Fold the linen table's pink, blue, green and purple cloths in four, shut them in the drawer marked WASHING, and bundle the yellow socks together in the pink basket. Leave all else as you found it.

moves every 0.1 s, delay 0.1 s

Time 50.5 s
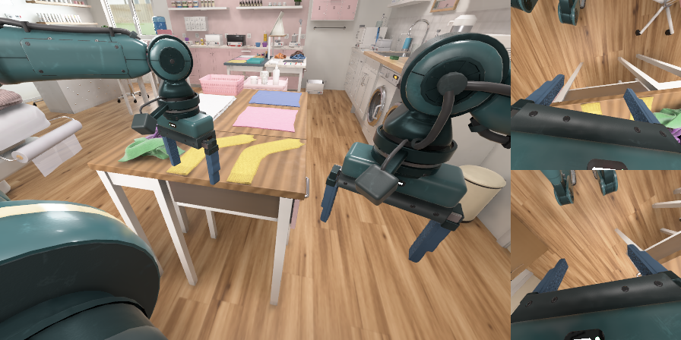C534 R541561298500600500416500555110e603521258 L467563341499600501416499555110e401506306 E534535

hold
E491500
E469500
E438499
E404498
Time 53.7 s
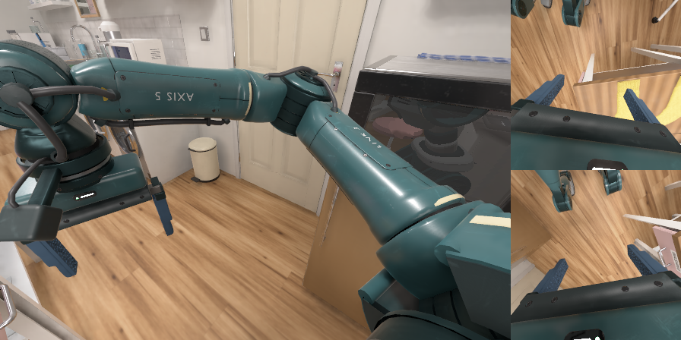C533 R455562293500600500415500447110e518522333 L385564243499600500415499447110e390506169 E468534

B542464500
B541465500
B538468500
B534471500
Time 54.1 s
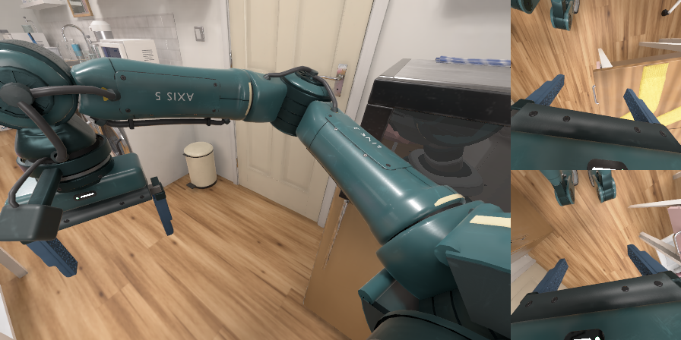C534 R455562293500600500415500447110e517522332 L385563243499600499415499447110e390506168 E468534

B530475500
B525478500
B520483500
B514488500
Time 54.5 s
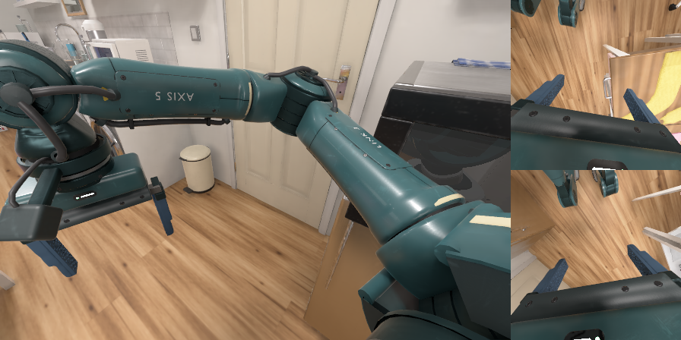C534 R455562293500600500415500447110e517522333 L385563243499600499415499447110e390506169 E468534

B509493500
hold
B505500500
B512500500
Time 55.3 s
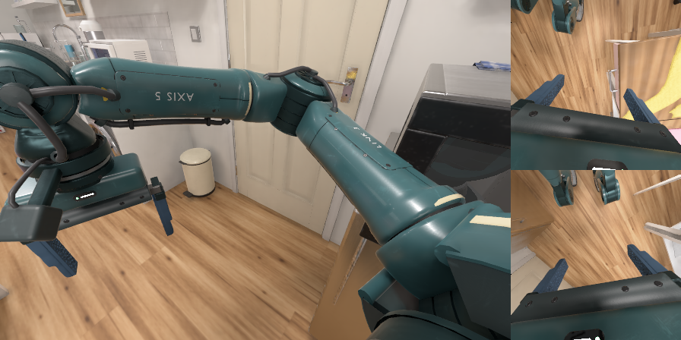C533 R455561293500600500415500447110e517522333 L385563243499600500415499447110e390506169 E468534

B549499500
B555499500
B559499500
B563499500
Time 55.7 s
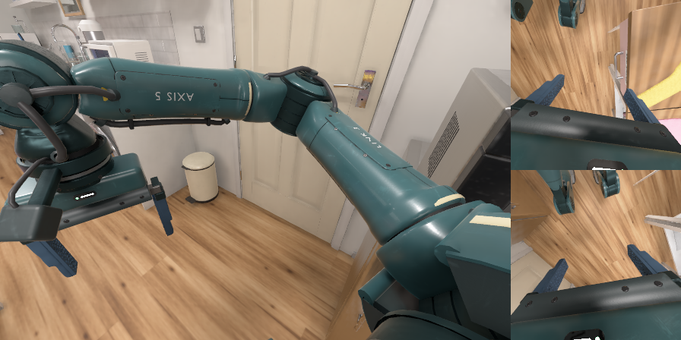C533 R455562293500600500415500447110e517522333 L385563243499600500415499447110e390506169 E468534

B567499500
B570499499
B571499499
B573499500
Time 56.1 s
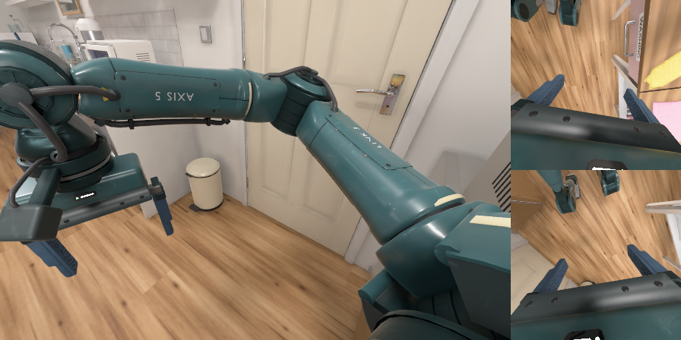C533 R455562293500600500415500447110e517522333 L385563243499600500415499447110e390506169 E468534

B572499500
B572498500
B570498500
B567499500
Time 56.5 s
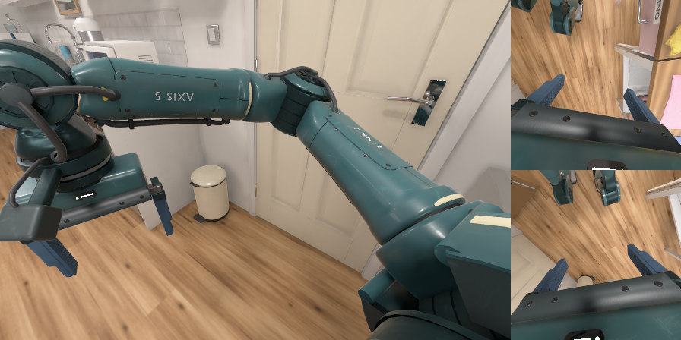C533 R455562293500600500415500447110e518522333 L385564243499600500415499447110e390506169 E468534

B564499499
B559499499
B554499500
B548499500
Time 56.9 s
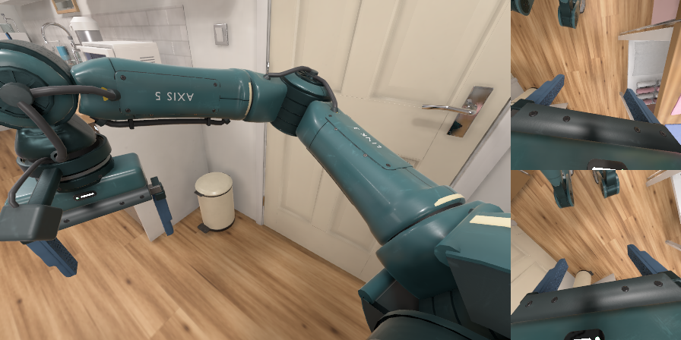C534 R455562293500600500415500447110e518522333 L385563243499600500415499447110e390506169 E468534

B542499500
B536500500
B529500500
B521500500
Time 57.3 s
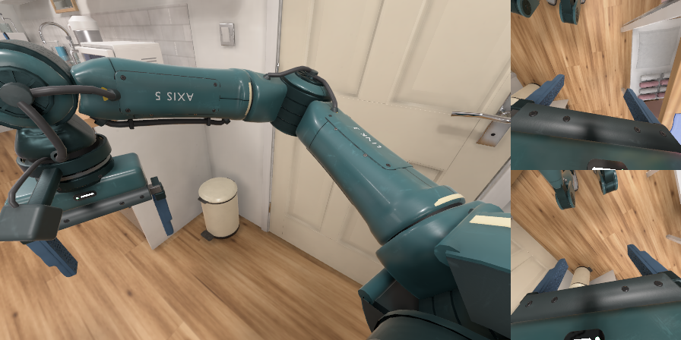C534 R455562293500600500415500447110e518522333 L385564243499600499415499447110e390506169 E468534

B513499500
hold
B501499503
B502499508
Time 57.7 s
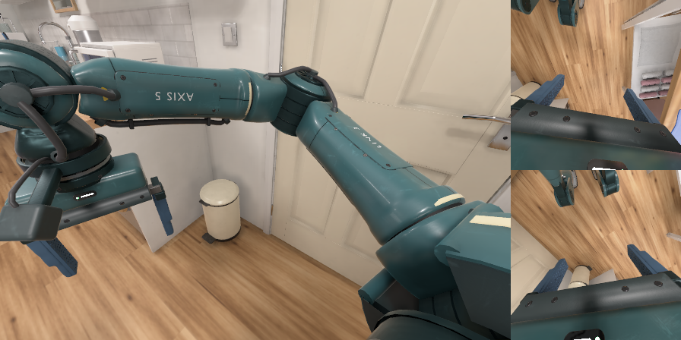C533 R455562293500600500415500447110e517522333 L385563243499600500415499447110e390506169 E468534

B504497514
B506495519
B507494525
B508493530
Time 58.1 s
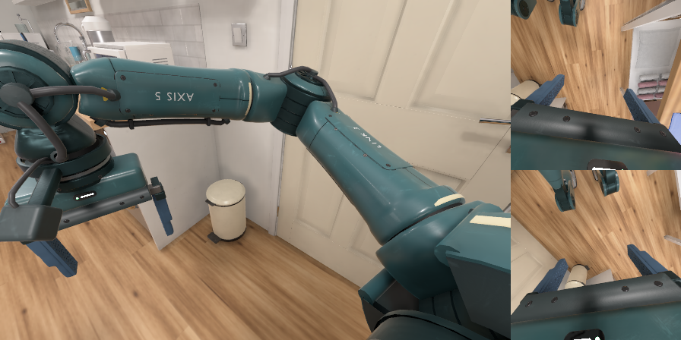C533 R455562293500600500415500447110e517522333 L385563243499600500415499447110e390506169 E468534

B510492536
B512491541
B513489546
B514488551
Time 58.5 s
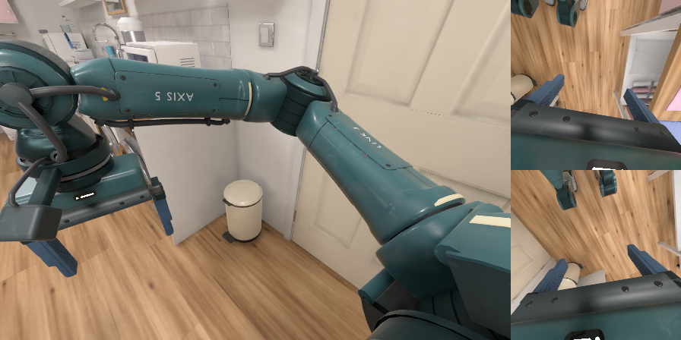C533 R455562293500600500415500447110e518522333 L385564243499600500415499447110e390506169 E468534

B515488555
B516487560
B517486564
B518485567
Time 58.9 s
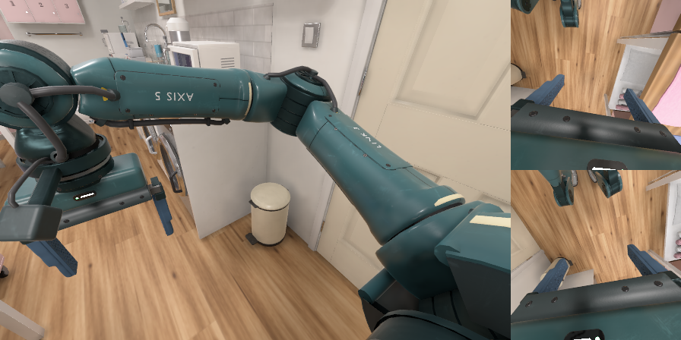C533 R455562293500600500415500447110e517522333 L385564243499600500415499447110e390506169 E468534

B520484571
B521483574
B522483577
B522483580
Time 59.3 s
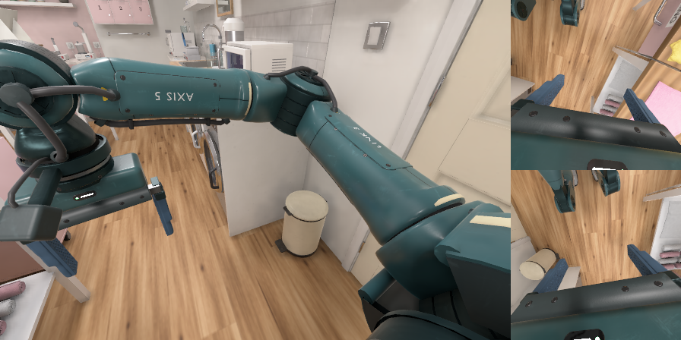C533 R455562293500600500415500447110e517522333 L385563243499600500415499447110e390506169 E468534

B523483582
B523482584
B524481585
B524481587
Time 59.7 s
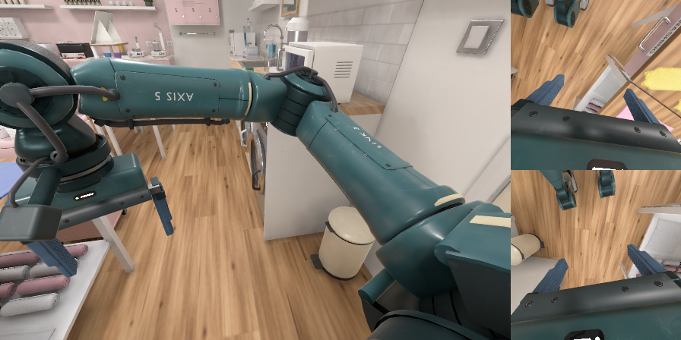C533 R455562293500600500415500447110e517522333 L385563243499600500415499447110e390506169 E468534

B524481587
B525481588
B525481587
B524481586
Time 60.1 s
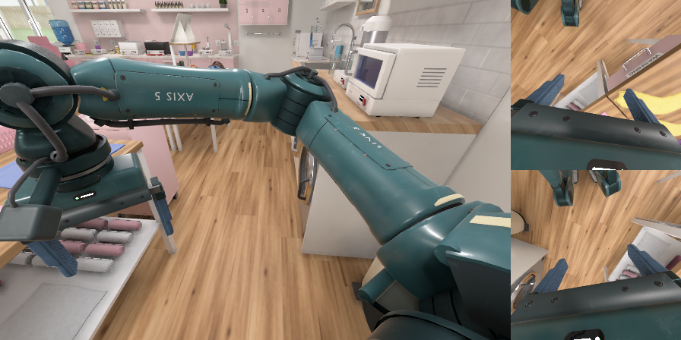C533 R455562293500600500415500447110e517522333 L385563243499600500415499447110e390506169 E468534

B524482586
B523482585
B523482584
B523482582
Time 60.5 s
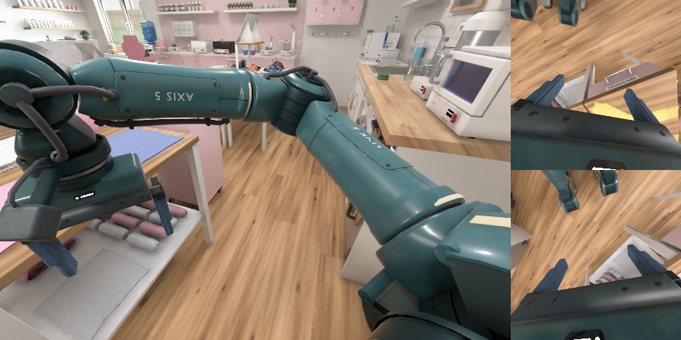C533 R455562293500600500415500447110e517522333 L385564243499600500415499447110e390506169 E468534

B523482579
B521483576
B520484574
B519485571
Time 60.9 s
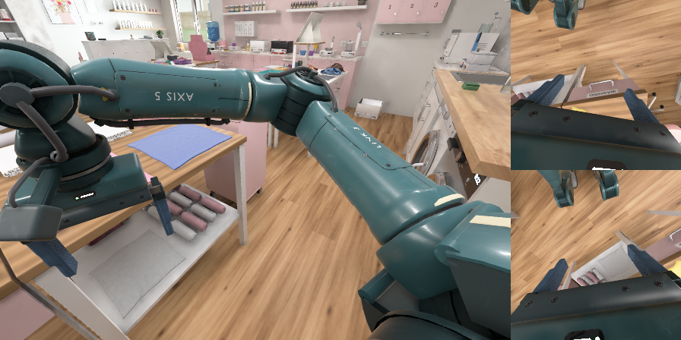C533 R455562293500600500415500447110e517522333 L385563243499600500415499447110e390506169 E468534

B519485567
B518486563
B516487559
B515488555
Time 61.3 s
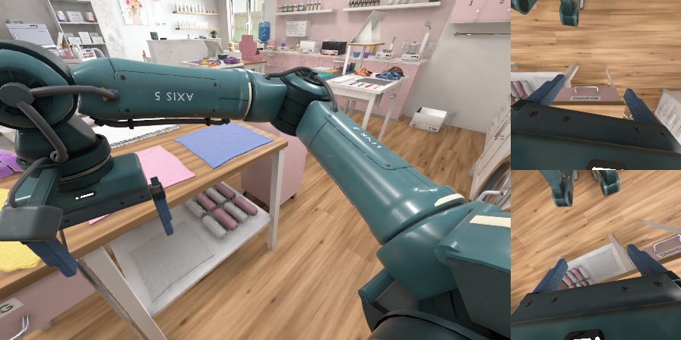C533 R455562293500600500415500447110e517522333 L385563243499600500415499447110e390506169 E468534

B513489550
B512490545
B511491540
B510491535
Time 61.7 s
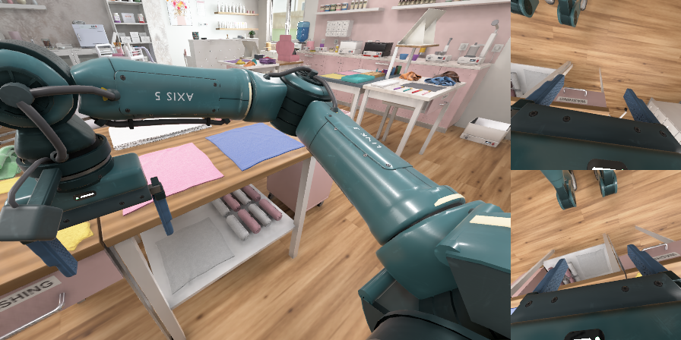C533 R455562293500600500415500447110e517522333 L385563243499600500415499447110e390506169 E468534

B508493530
B506494524
B505496519
B503497513
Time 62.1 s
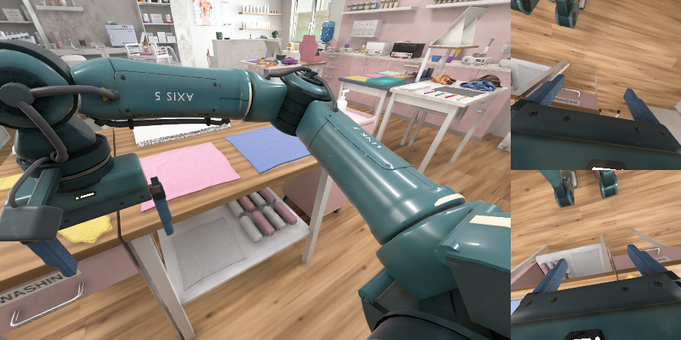C533 R455562293500600500415500447110e517522333 L385564243499600500415499447110e390506169 E468534

B502498507
hold
hold
hold
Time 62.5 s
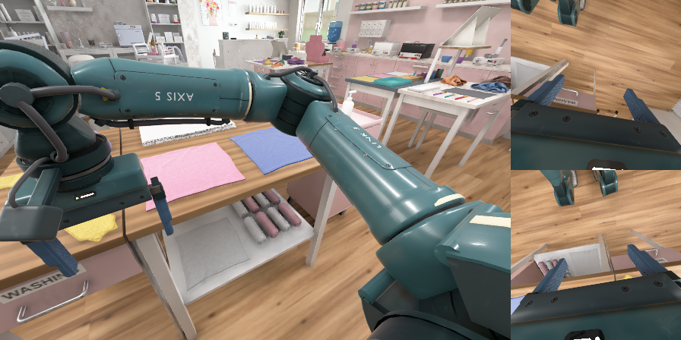C533 R455562293500600500415500447110e517522333 L385564243499600500415499447110e390506169 E468534

hold
E507502
E530506
E561511
E590516
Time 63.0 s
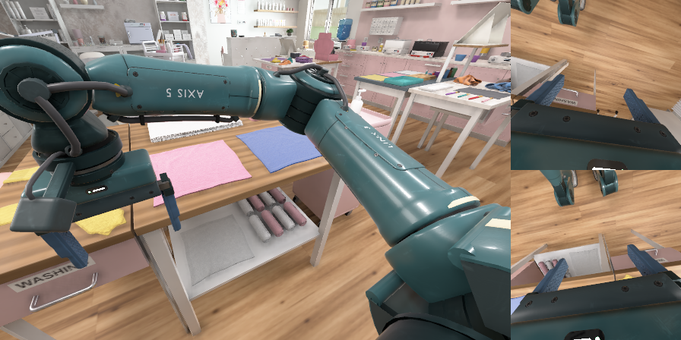C535 R462561298500600500410500455110e528521331 L387563255499600500410499455110e384505181 E474535

E603518
E595517
E567512
hold
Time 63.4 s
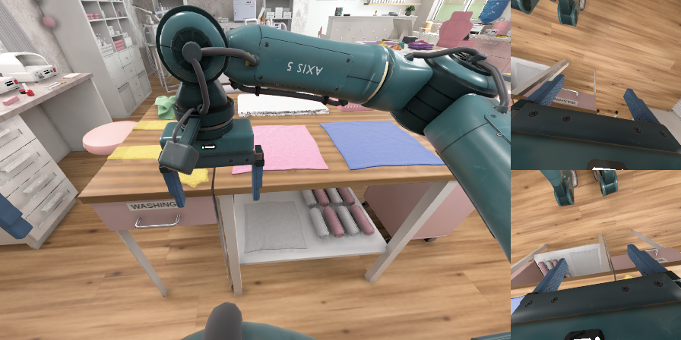C539 R492560309500600500400500494110e566520313 L407562298499600500400499494110e375504231 E497540

hold
hold
hold
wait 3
R500497500 L500497500
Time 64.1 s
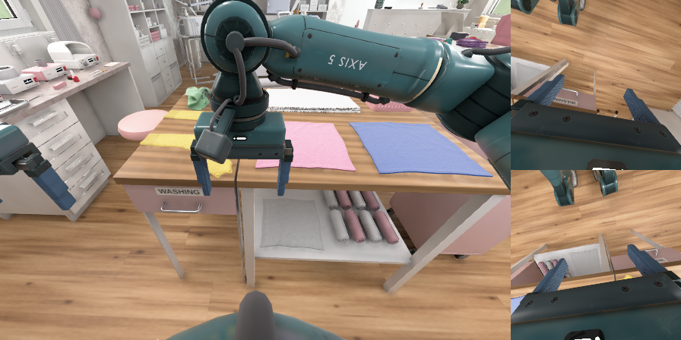C539 R496559309500600500400500499110e570520310 L410561303499600500400499499110e375504238 E500540

R500490500e500491500 L500490500e500491500
R500482500e500482500 L500482500e500482500
R500476500e500477500 L500476500e500477500
R500474500e499476500 L500474500e501476500
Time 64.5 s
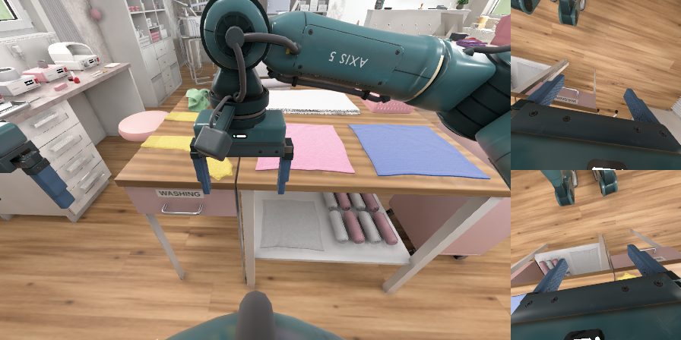C539 R496559309500600500400500499110e570518310 L410561303499600500400499499110e375502238 E500540

R500476500e500477500 L500476500e501477500
R500479500e500478500 L500479500e500479500
R500480500e500479500 L500480500e500479500
R500482500e500480500 L500482500e500480500
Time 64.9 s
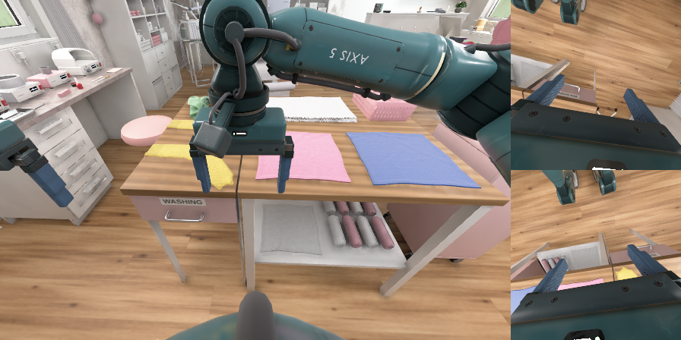C539 R496558309500600500400500499110e570518310 L410560304499600500400499499110e375502237 E500540

R500488500e501485501 L500488499e499484501
hold
hold
R500500500 L500500501
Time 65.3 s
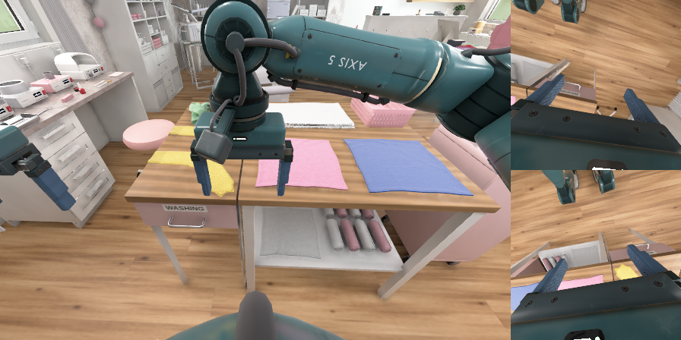C539 R496560309500600500400500499110e570520310 L410562303499600500400499499110e375504238 E500540

hold
hold
B502499500
B508496499
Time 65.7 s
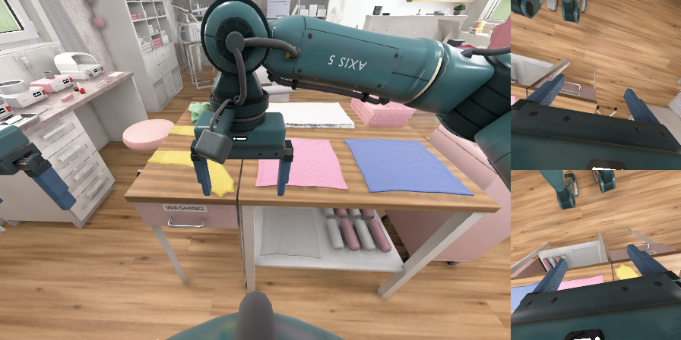C539 R496559309500600500400500499110e570520310 L410561303499600500400499499110e375504238 E500540

B518491498
B529486498
B539481497
B547477496
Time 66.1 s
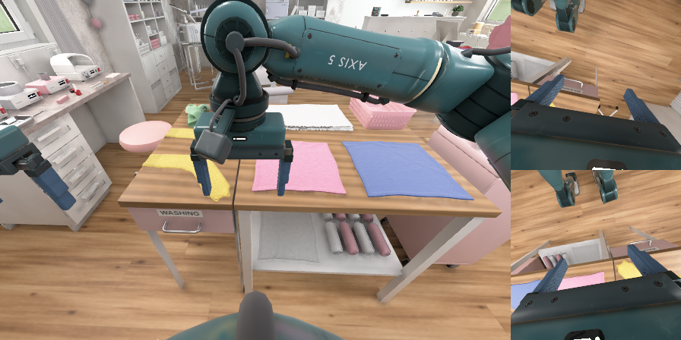C539 R496559309500600500400500499110e571520313 L410561304499600500400499499110e376504240 E500540

B553474496
B558472496
B559471495
L500500500 B559472495
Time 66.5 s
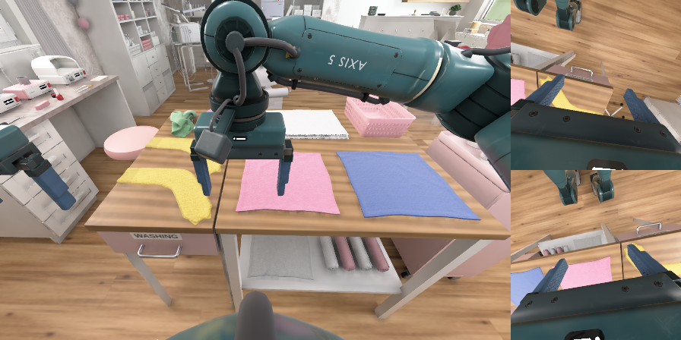C539 R496559309500600500400500499110e572520313 L410561303499600500400499499110e376504241 E500540

B557473495
B553474496
B547477496
B539481497
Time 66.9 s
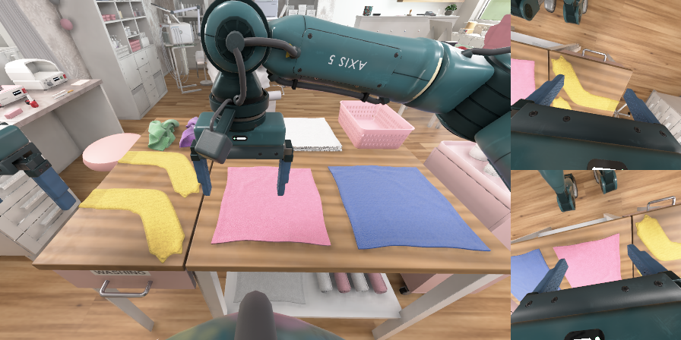C539 R496560309500600500400500499110e571520312 L410562303499600500400499499110e376504240 E500540

B529486497
B518491498
B508496499
hold
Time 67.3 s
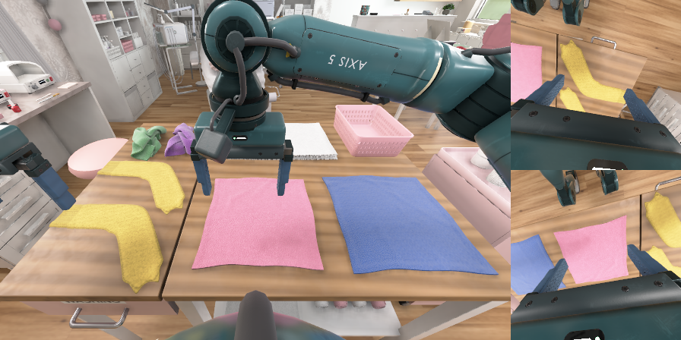C539 R496560309500600500400500499110e570520310 L410561303499600500400499499110e375504237 E500540

hold
hold
hold
R507502508500500500460
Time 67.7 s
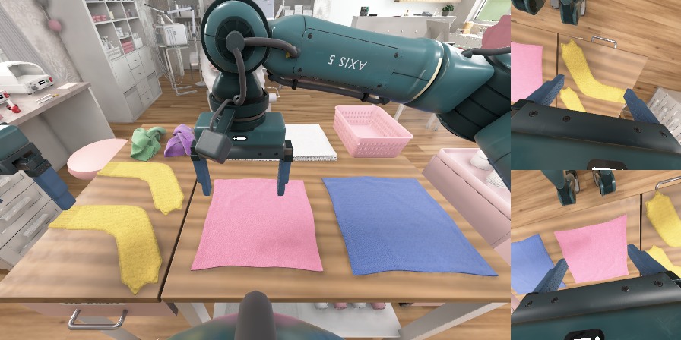C539 R496559309500600500400500499110e570520310 L410561303499600500400499499110e375504238 E500540

R514505516500500500460
R522509524500500500460
R526512529500500500460
R527514532500500500460
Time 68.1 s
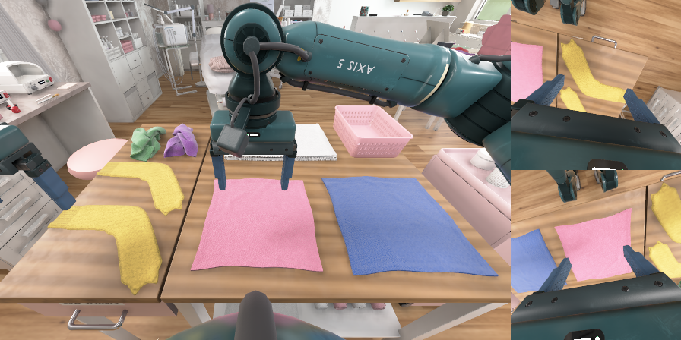C539 R502562317500600500400500499087e577523309 L410561303499600500400499499110e375504238 E500540

R527516532500500500468
R526517532
R525518532
R523520532
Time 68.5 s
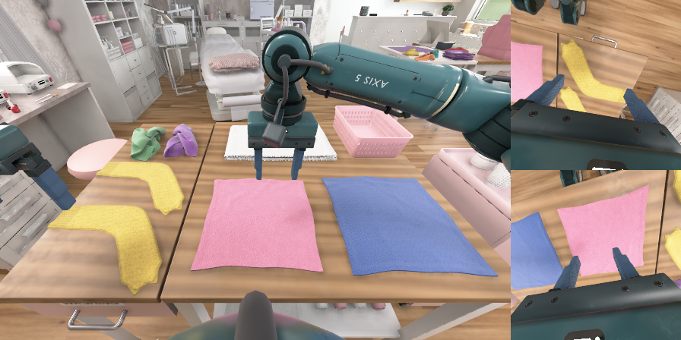C539 R513569331500600500400500499051e585529308 L410561303499600500400499499110e375504238 E500540

R522522532
R521524531
R520525531
R517525531501501499500
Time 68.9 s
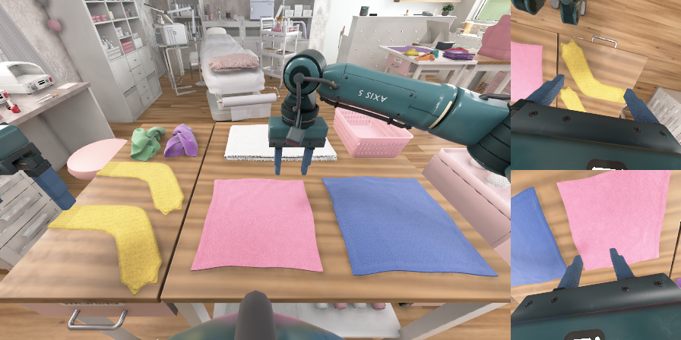C539 R522578345499600499400499499050e587534308 L410561303499600500400499499110e375504238 E500540

R516526531
R513528531
R511530530
R510532529
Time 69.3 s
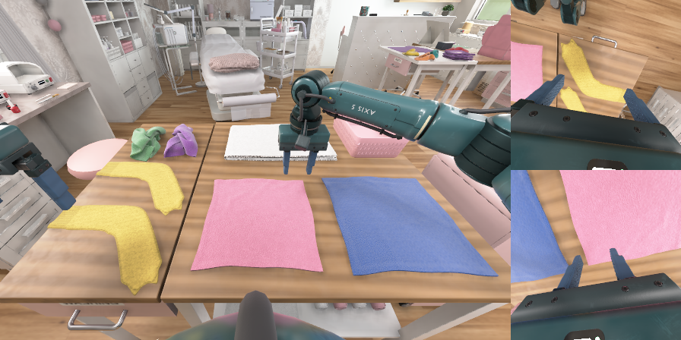C539 R528590358500600500400500500050e584539309 L410561303499600500400499499110e375504238 E500540

R508532528
R506534527
R504534524
R503528518
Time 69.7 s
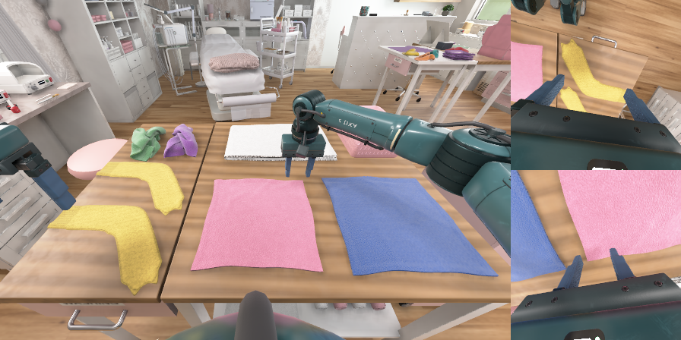C539 R531604370500600499400500500050e576546311 L410561303499600500400499499110e375504238 E500540

R501520512
R500510507
hold
hold
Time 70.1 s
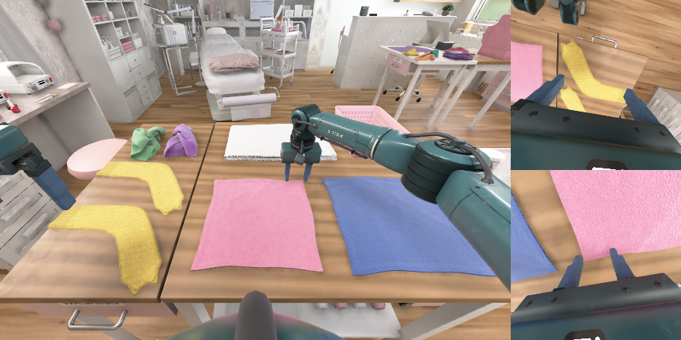C539 R532612375500600500400500500050e572549311 L410561303499600500400499499110e375504238 E500540

hold
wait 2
R499499500
hold
hold
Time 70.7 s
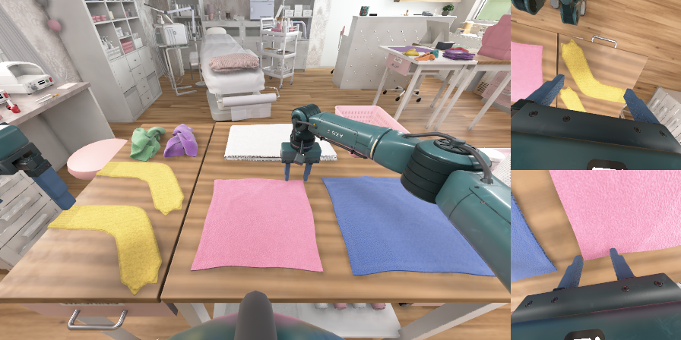C539 R532611375500600500400500500050e572549311 L410561303499600500400499499110e375504238 E500540

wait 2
L498500501500499499500
L495501503501497498500
L492503505502496497500
L489504506503494495500
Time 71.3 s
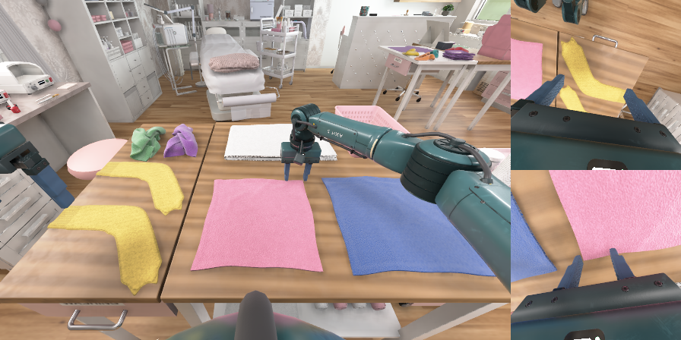C539 R532611375500600500400500500050e572549311 L408562305502600502400502495110e374506237 E500540

L487506508503492493500
L485508510502491492500e490527497
L485512512502491492500e490531499
L485516514502490491500e491535501
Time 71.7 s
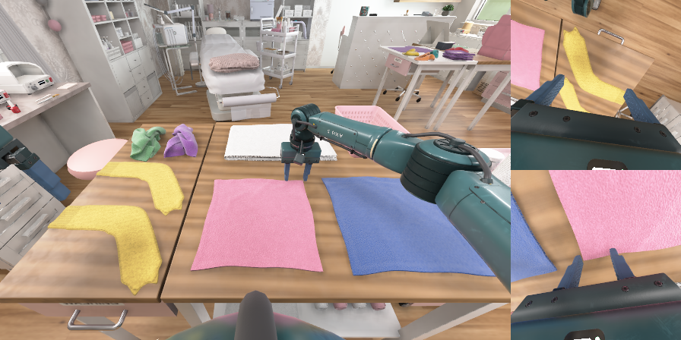C539 R532611375500600500400500500050e572549311 L402566309513599506402514483110e369518235 E500540

L487521515502490489500e492541502
L491525518501491488500e494544508
L497529521500492488500e497545516
L503533524498494489500e500547522
